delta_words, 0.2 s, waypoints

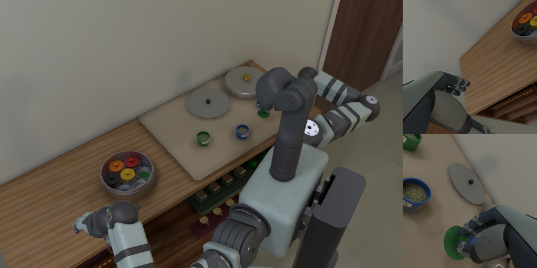R 251 1231 1269, 0 100 1, -76 0 65, 7, tips 13 28 104, 20 47 105, 5 48 105, -8 34 52. L -284 1069 616, 0 100 -1, 82 -1 -58, 81, tips 13 10 103, 18 -89 104, 3 -89 105, -11 -90 102. Base. Camera 1310, 0 73 68, 100 0 0

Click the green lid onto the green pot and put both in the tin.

R left 79 up 21 near 33 ccw 13 close 7t501509497i499495498m500495498r500500498 L right 0 tipaway 0 B500500500
